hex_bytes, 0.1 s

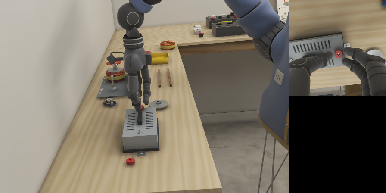R -53 411 907, 0 100 0, 22 0 98, 24, tips 0 -24 177, 15 22 178, -15 22 178. Camera 494, -4 40 92, 100 9 0

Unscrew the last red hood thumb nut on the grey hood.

80F8037FD802806A6ED87800800800800800800800800800
